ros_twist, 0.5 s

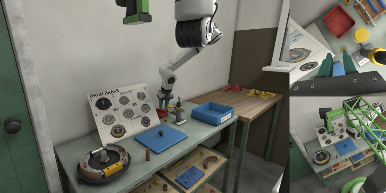R 668 -178 926, 35 -15 -92, -39 -92 0, 29. Base. Camera -78 554 1313, 76 -59 -29, -62 -78 -3

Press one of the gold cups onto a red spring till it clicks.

twist: {linear: {x: 0.003, y: -0.035, z: -0.143}, angular: {x: 0.00, y: 0.00, z: -0.03}}
gripper: {position: 0.029}
cmd_vel: {linear: {x: 0.000, y: 0.000}, angular: {z: 0.000}}
